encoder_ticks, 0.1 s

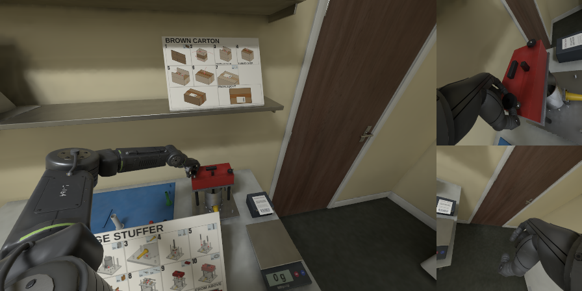R joints 128 68 -108 118 82 -74 51, 493 -269 509, 0 0 -100, 100 0 0, 17, tips 14 19 90, 14 60 91, 5 37 63, -9 34 55, -18 33 50. L joints 91 71 -113 84 80 -30 19, 571 442 259, 3 0 -100, -100 5 -3, 14, tips 13 -21 91, 14 -56 92, 5 -38 53, -9 -36 47, -19 -35 43. Torso joints 893. Base. Head 30 31. Camera 132 45 786, 74 43 -52, 50 -87 0
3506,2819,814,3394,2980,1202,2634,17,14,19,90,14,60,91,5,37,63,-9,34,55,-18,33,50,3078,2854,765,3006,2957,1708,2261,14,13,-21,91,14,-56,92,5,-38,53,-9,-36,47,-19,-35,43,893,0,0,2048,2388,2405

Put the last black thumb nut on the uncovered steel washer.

3506,2819,814,3394,2980,1202,2634,16,14,19,90,14,60,91,5,37,63,-9,34,56,-18,33,51,3075,2848,765,2999,2969,1706,2253,0,13,-26,89,16,-47,88,5,-38,53,-9,-35,47,-18,-36,43,893,0,0,2048,2387,2406
